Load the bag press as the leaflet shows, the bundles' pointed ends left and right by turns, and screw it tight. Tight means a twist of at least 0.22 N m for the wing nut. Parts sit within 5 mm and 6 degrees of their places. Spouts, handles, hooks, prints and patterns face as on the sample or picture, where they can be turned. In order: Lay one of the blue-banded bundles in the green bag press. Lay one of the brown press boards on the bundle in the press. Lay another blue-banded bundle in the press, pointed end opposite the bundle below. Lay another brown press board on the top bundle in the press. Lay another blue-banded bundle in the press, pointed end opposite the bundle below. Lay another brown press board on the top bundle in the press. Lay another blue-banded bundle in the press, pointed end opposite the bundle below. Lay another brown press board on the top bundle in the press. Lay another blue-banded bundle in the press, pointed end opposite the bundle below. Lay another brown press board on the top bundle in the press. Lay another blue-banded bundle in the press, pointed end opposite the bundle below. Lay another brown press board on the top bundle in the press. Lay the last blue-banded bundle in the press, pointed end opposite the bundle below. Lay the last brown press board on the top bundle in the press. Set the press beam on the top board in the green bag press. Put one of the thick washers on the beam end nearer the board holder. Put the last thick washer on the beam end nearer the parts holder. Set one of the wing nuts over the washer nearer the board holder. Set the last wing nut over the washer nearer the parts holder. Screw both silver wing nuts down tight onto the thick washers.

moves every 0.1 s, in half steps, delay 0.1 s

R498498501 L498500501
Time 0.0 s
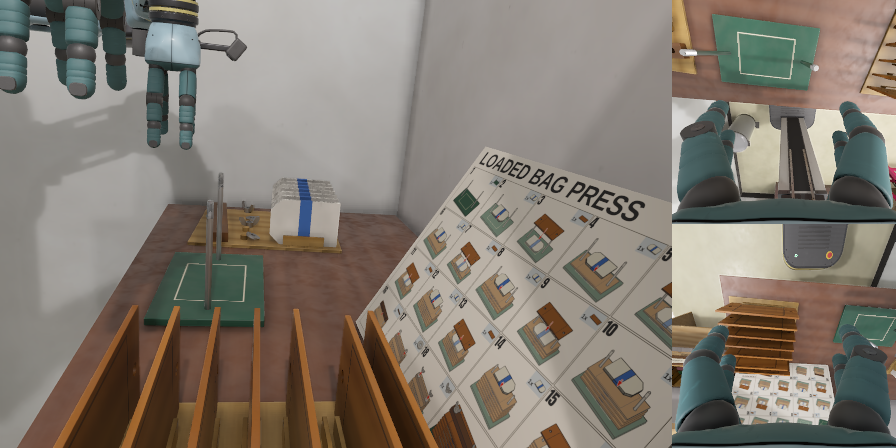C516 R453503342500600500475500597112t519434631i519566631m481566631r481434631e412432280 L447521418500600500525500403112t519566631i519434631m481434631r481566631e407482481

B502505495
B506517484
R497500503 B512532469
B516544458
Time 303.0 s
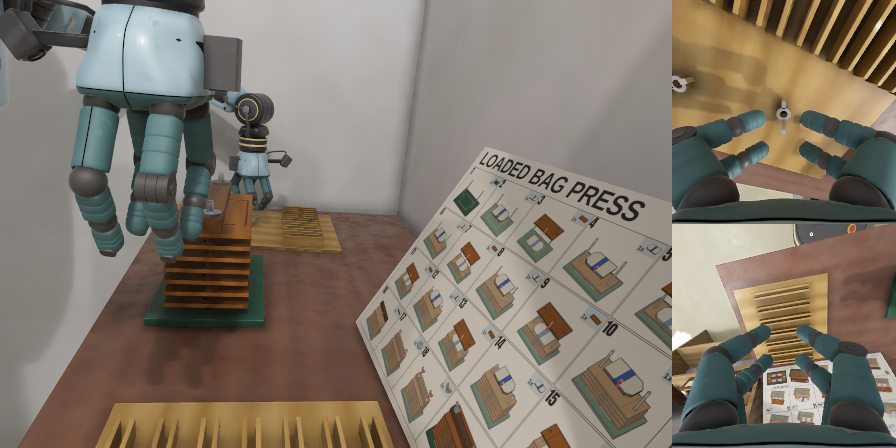C516 R472526329500600500501500600025t519479630i519521631m481521631r481479631e413480281 L458574516500600500548500412028t519520609i519477610m481478609r481523610e387492525

L497544499t500498500i500504500m500503500r500496500
L498536501t500496498i500506496m500506496r500494496
L498522501t500501501i500499501m500499501r500501501
Lt500501501i500499501m500499501r500501501
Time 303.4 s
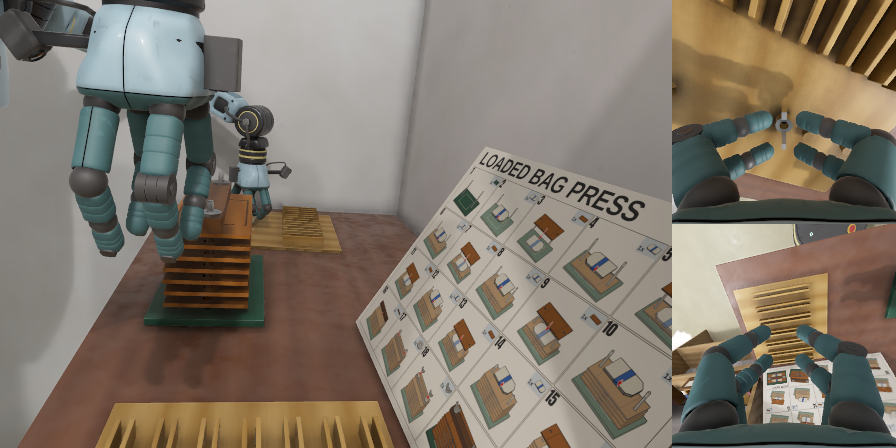C516 R472526329500600500501500600025t519479630i519521631m481521631r481479631e413480281 L458580516500600500548500412017t519516608i519483607m481484607r481516607e389494525

Li500498502
hold
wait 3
L499498496
hold
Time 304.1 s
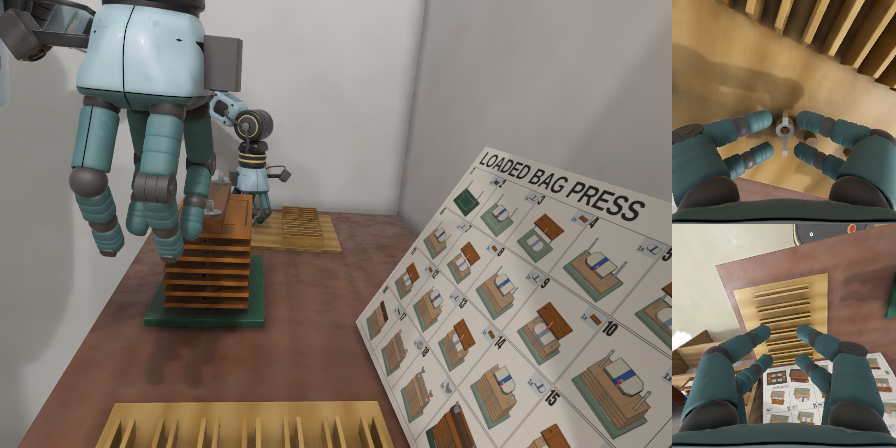C516 R472526329500600500501500600025t519479630i519521631m481521631r481479631e413480281 L458581516500600500548500412021t519518609i519482609m481482609r481518609e389494525

hold
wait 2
L498500501t500495500i500505500m500505500r500495500
L498502501
Lt500495500i500505500
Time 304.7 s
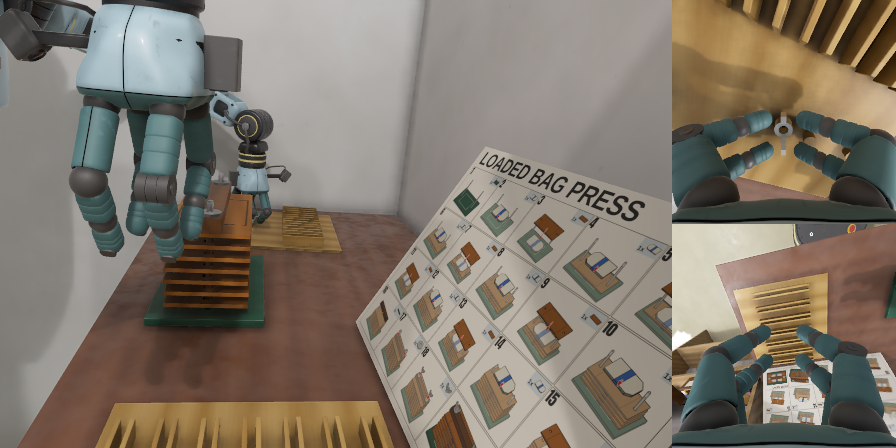C516 R472526329500600500501500600025t519479630i519521631m481521631r481479631e413480281 L458581516500600500548500412017t519516609i519483609m481484609r481516609e389494524

Lt500495500i500505500m500505500r500495500
Lt500495500i500505500m500505500r500495500
Lt500495500i500505500
L499498498t500495500i500505500m500505500r500495500
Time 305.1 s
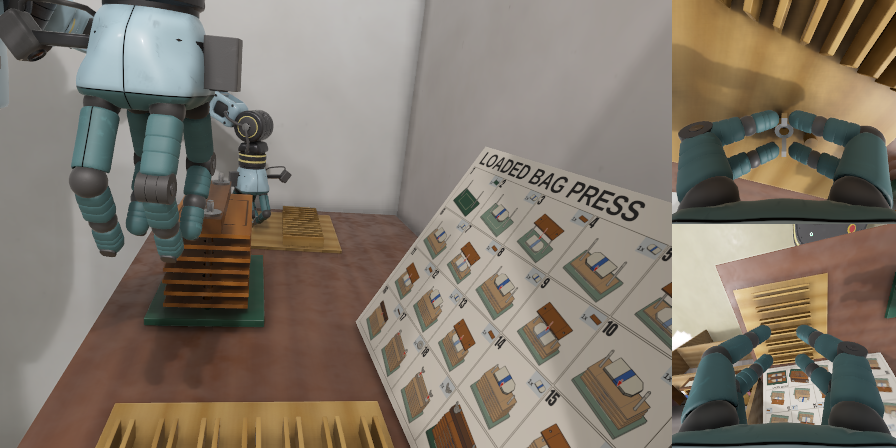C516 R472526329500600500501500600025t519479630i519521631m481521631r481479631e413480281 L458581516500600500548500412005t519510609i519489609m481489609r481511609e389494524

L499490498t500497500i500503500m500505500r500495500
L497462499t500498498i500504497m500503498r500497498
L497428499t500493493i500512489m500511490r500489490
L497394499t500488488i500519481m500517482r500483482
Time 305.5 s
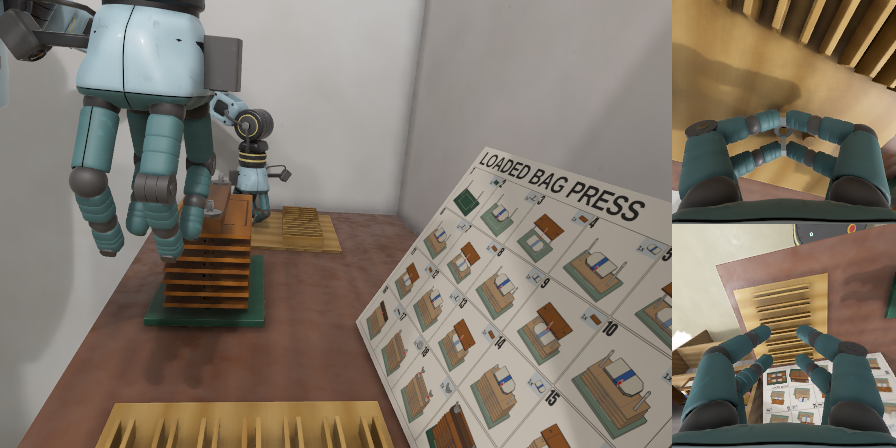C516 R472526329500600500501500600025t519479630i519521631m481521631r481479631e413480281 L458579515500600500548500412001t519508609i519491609m481491609r481508609e387493525

L498370492t500487488i500519480m500519480r500481480
L498362473t500488490i500518483m500518483r500483483
L500362452m500517484r500483484
L498372425
